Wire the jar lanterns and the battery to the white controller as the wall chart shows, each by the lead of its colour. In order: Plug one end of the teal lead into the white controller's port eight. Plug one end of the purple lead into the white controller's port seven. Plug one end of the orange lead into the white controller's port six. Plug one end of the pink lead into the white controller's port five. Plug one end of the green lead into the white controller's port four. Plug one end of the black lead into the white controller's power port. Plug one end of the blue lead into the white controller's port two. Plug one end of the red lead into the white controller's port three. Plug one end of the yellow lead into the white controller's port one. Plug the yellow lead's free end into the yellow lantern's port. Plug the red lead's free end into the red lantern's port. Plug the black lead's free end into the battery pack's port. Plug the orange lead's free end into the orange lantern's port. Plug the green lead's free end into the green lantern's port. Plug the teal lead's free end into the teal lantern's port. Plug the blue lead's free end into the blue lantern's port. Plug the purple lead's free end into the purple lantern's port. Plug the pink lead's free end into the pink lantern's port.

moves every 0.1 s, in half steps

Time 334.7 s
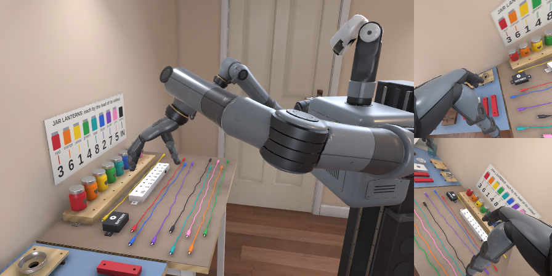C518 R499574545500600500401500485096t517487622i529606624m506607625r482607621e586586569 L465582436501600499599499515096t517513622i529394623m506393625r482393621e536540364

hold
Rm500498500
Rm500481499r501490501
Rm500456486r504458495
Ri500499500m500444464r505436468
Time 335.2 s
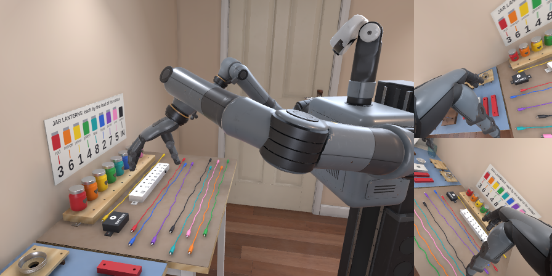C518 R499574545500600500401500485093t517487622i529606624m506587623r483593622e586586569 L465582436501600499599499515096t517513622i529394623m506393625r482393621e536540364

Rm500456457r504446448
Rm500479467r501474452
hold
Rm500498493r500500492
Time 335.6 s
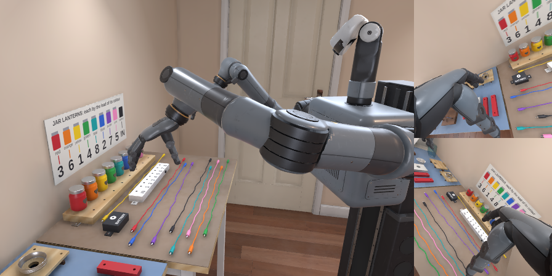C518 R499574545500600500401499485071t517487622i529605624m506544579r487540569e586586569 L465582436501600499599499515096t517513622i529394623m506393625r482393621e536540364

Rt504500500i500498501m500500495r500500497
Rt507512502i499493502
Rt505519503i498484503
Rt502521504i498484503
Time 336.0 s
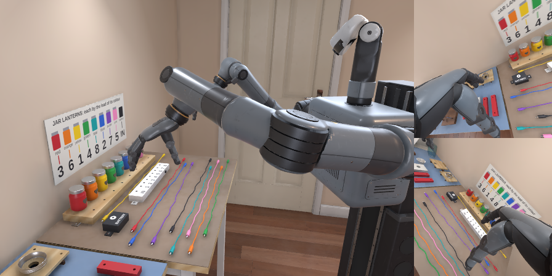C518 R499574545500600500401499485054t522499624i528594626m506544575r487540567e586586569 L465582436501600499599499515096t517513622i529394623m506393625r482393621e536540364

Rt499507503i498484502
Rt499498501i499484501
Rt499498500i498486500
Rt500505500i499490499
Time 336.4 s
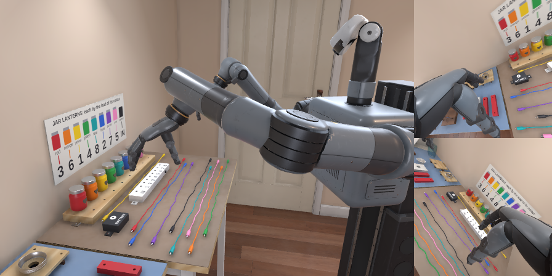C518 R499574545500600500401499485040t521503626i526576627m506544575r487540567e586586569 L465582436501600499599499515096t517513622i529394623m506393625r482393621e536540364

Rt501512500i499494499
Rt502515499i500495498
Rt502515498i500495498
Rt502513498i500495498
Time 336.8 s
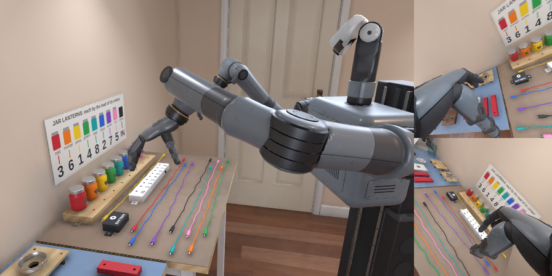C518 R499574545500600500401499485019t523520625i525569625m506544575r487540567e586586569 L465582436501600499599499515096t517513622i529394623m506393625r482393621e536540364

hold
Rt500501499
Rt500501500
hold
hold
Rt500501500
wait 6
Lm500508500r500502501
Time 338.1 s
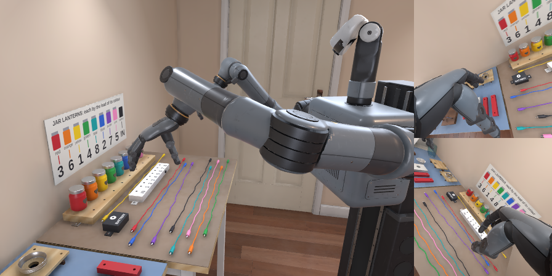C518 R499574545500600500401499485013t524526624i525567624m506544575r487540567e586586569 L465582436501600499599499515096t517513622i529394623m506393625r482393621e536540364

Lm500530495r502525501
Li500501500m500553475r505555485
Lm500553454r505561459
Lm500533456r503541446
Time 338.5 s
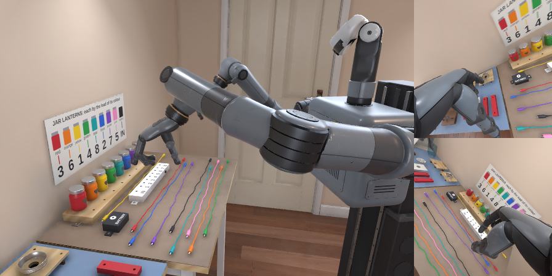C518 R499574545500600500401499485013t524526624i525567624m506544575r487540567e586586569 L465582436501600499599499515073t517513622i529395624m506451592r487454596e536540364

hold
Lr500502482
Lr500500495
R500498500 L500498500
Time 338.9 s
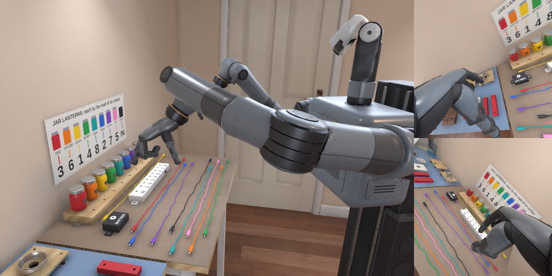C518 R499574545500600500401499485013t524526624i525567624m506544575r487540567e586586569 L465582436501600499599499515071t517513622i529395624m506456575r487460568e536540364

R500490500e500490500 L500490500e500490500
R500474500e500474500 L500474500e500474500
R502460500e500460500 L502460500e500460500
R502450498e498454502 L502450498e500454500
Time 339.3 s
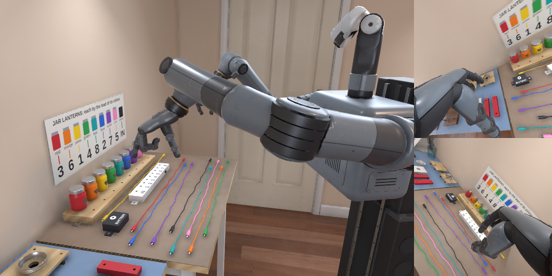C518 R499568545500600500401500485013t524526624i525567624m506544575r487540567e586581569 L465576437501600499599499515071t517513622i529395624m506456575r487460567e536535364

R500448498e496452501 L500448498e500454500
R500452500e498454500 L500452500e500456500
R500456500e500456500 L500456500e500456500
R500458500e500458500 L500458500e500458500
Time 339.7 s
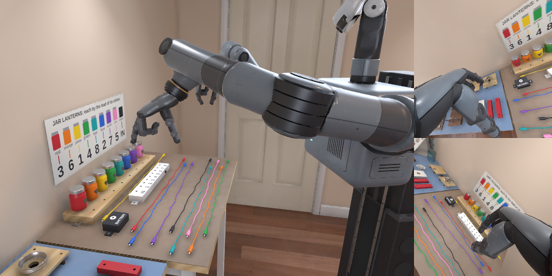C518 R498557545500600500401500485013t524526624i525567624m506544575r487540567e586571569 L465565436501600499599499515071t517513622i529395624m506456575r487460567e536526364

R500458500e500458500 L500458500e500458500
R500464500e504462499 L500466500e500460500
R500478500e507474497 L500480500e500472498
hold
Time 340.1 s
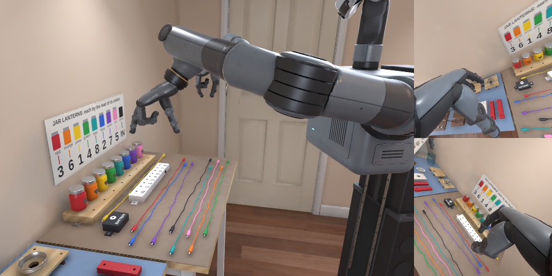C518 R499551545499600500401499485013t524526624i525567624m506544575r487540567e586563569 L465559436501600499599499515071t517513622i529395624m506456575r487460567e536518364

hold
hold
hold
hold
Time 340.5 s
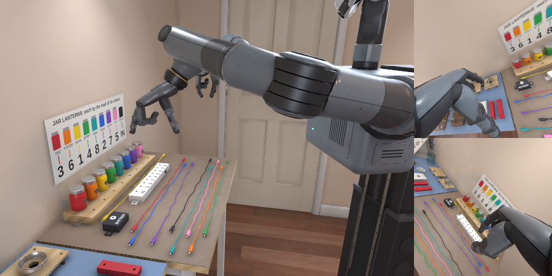C518 R498551545500600500401500485013t524526624i525567624m506544575r487540567e586563569 L465559437501600499599499515071t517513622i529395624m506456575r487460567e536518364

B500500499
B500500495
B501500488
B502500481
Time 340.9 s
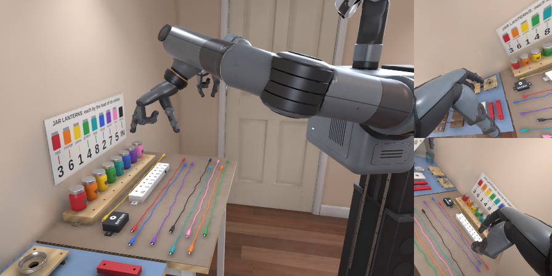C518 R500551547499600500401499487013t524526624i525567624m506544575r487540567e588563569 L464559439501600499599499513071t517513622i529395624m506456575r487460567e535518365

B502500474
R502500502 B502500469
B503500464
L502498502 B504500459
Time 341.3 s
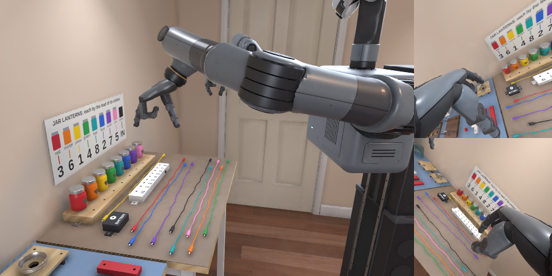C518 R509551558500600500400500497013t524526624i525567624m506544575r487540567e598563571 L463559454501600499600499503071t517513622i529395624m506456575r487460567e527518372

B504500454
R500500502 B504500448
R502500502 B505500444
B506500439
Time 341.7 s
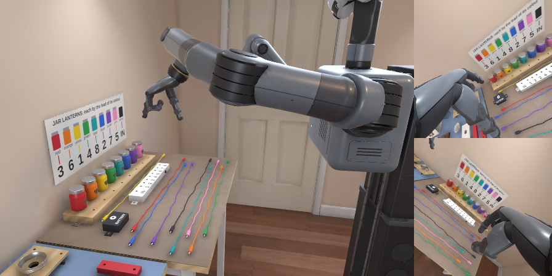C518 R526551573500600500401500513013t524526624i525567624m506544575r487540567e615563572 L464559478501600499599499487071t517513622i529395624m506456575r487460567e514517387

R502500500 L502500502 B506500434
B506500430
B506500427
B506499424
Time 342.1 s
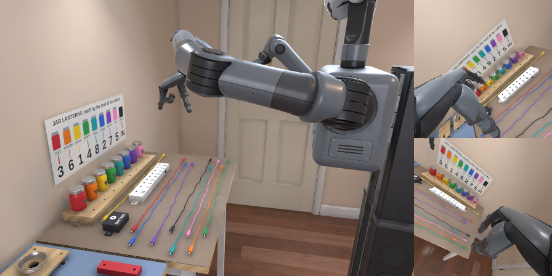C518 R551551589500600500406500533013t524526624i525567624m506544575r487540567e637563570 L471559509500600499594499467071t517513622i529395624m506456575r487460567e501517409

B506499420
B507499418
R502500500 B507499416
B508499415
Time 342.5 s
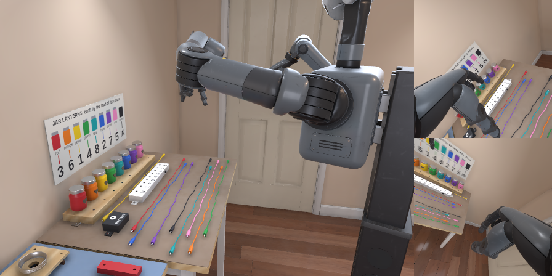C518 R585551600500600500416500555013t524526624i525567624m506544575r487540567e663563561 L487559543500600499584499445071t517513622i529395624m506456575r487460567e492517437

B508499413
B507499413
B507499413
B507499413
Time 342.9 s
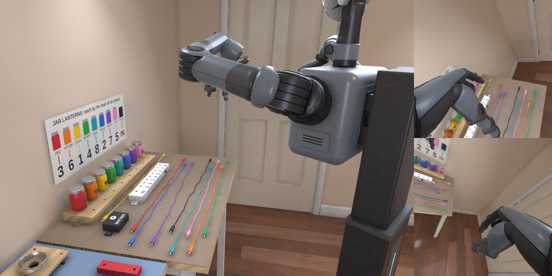C518 R622551603500600500433500575013t524526624i525567624m506544575r487540567e687563545 L513559573500600499567499425071t517513622i529395624m506456575r487460567e490517469

L502498498 B507499414
B507499415
B507499417
B507499419
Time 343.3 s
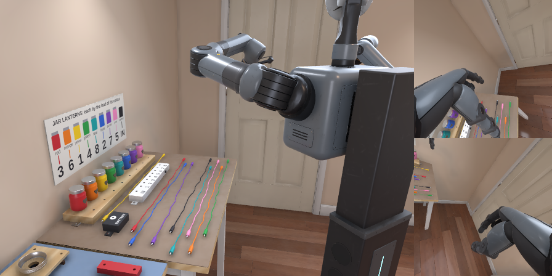C518 R658551597500600500454500589013t524526624i525567624m506544575r487540567e706563524 L544559595500600499546499411071t517513622i529395624m506456575r487460567e497517500

B507499421
B506499425
B506499428
B506499431
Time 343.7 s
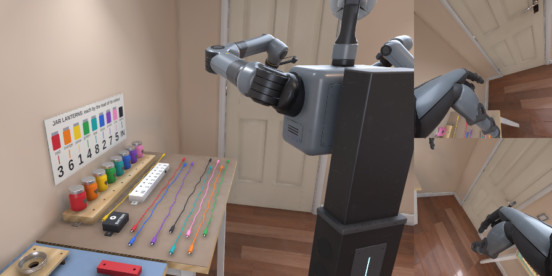C518 R687551583500600500475499597013t524526624i525567624m506544575r487540567e718563501 L576559607499600499525499403071t517513622i529395624m506456575r487460567e509517526

B506499434
L498500500 B505499440
R498498500 B504499444
B504499449
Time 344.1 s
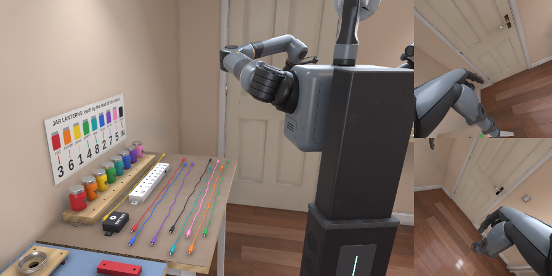C518 R708551569500600500493500600013t524526624i525567624m506544575r487540567e724563481 L603559611499600499507499400071t517513622i529395624m506456575r487460567e523517545

B504499454
R498500500 L498500500 B503499460
B502499465
B502499470
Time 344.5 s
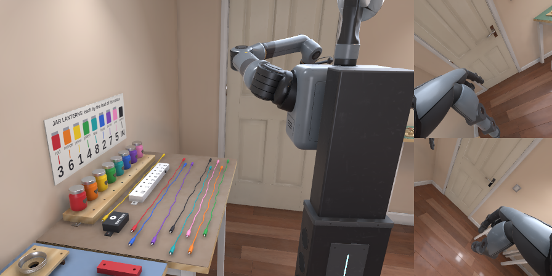C518 R720551557500600501505499600013t524526624i525567624m506544575r487540567e725563467 L621559612499600499495499400071t517513622i529395624m506456575r487460567e534517555

L496498499 B502499476
B502500482
R497500504 B501500488
hold
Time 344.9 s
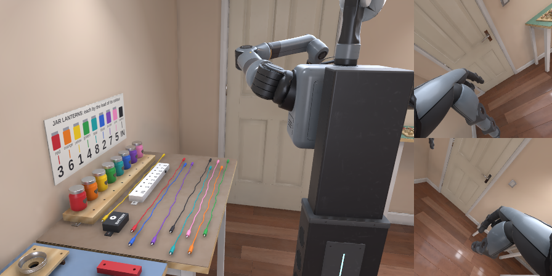C518 R724551552500600501510499600013t524526624i525567624m506544575r487540567e726563461 L628559611499600499490499400071t517513622i529395624m506456575r487460567e539517560

L498500500 B503500499
B512500500
B523500500
B534500503
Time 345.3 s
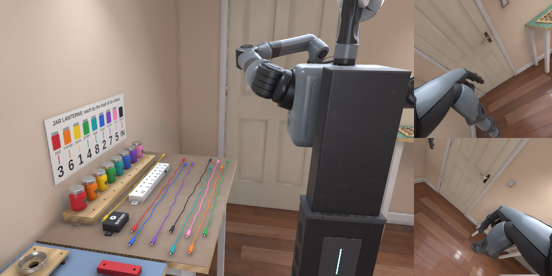C518 R725551556500600501511499599013t524526624i525567624m506544575r487540567e726563464 L630558616499600500489500401071t517513622i529395624m506456575r487460567e541517566

B543500505
B551500505
B558500504
B563501504
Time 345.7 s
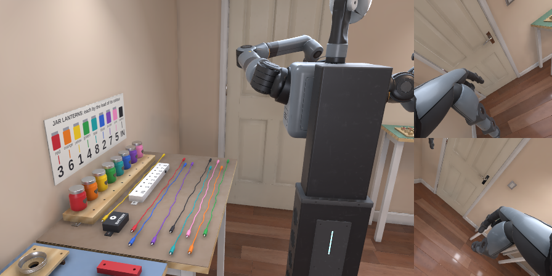C518 R728551580500600501511499599013t524526624i525567624m506544575r487540567e729563486 L632559640499600500489500401071t517513622i529395624m506456575r487460567e543517587

B565501503
B565501501
B565501500
B562501500
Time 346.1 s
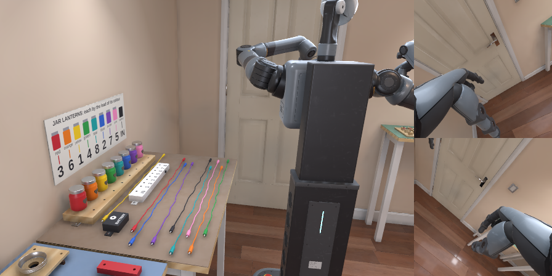C518 R730551609500600500510500599013t524526624i525567624m506544575r487540567e731563514 L634559669499600499490499401071t517513622i529395624m506456575r487460567e545517614

B556500499
B549500498
B541500499
B531500500
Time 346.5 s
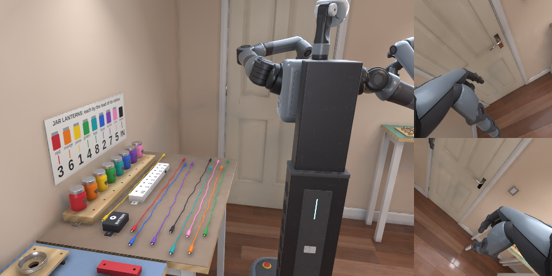C518 R733551629500600500510500599013t524526624i525567624m506544575r487540567e734563536 L636560689499600499490499401071t517513622i529395624m506456575r487460567e548517636

B521500500
B510500500
B502500502
B500500505
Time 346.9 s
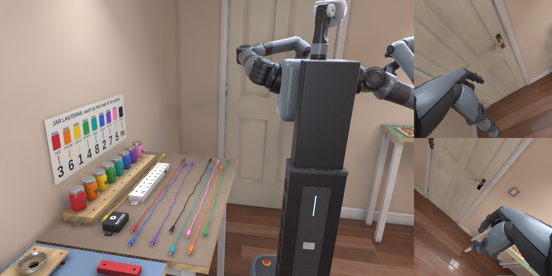C518 R732551634500600500510500600013t524526624i525567624m506544575r487540567e734563542 L636559693499600499490499400071t517513622i529395624m506456575r487460567e548517641

B500500511
B501500519
B502500526
L495502503 B503501532
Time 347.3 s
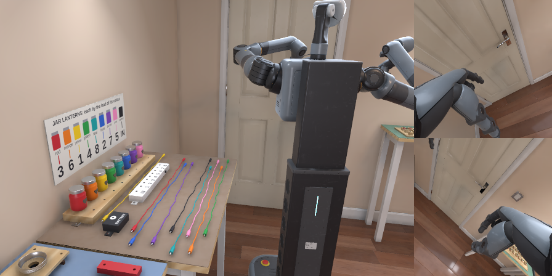C518 R727551641500600501504499600013t524526624i525567624m506544575r487540567e734563549 L627559695499600499496499400071t517513622i529395624m506456575r487460567e543517639

R496498501 B503501537
B503501542
B504501547
L498500500 B504501552
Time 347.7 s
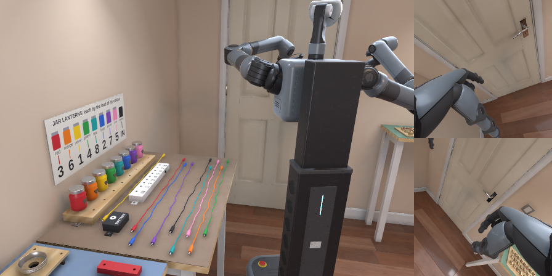C518 R713551657500600501491499600013t524526624i525567624m506544575r487540567e733563565 L607559696499600499509500400071t517513622i529395624m506456575r487460567e532517631

B505501557
R498500502 B505501561
B506501565
B506501569
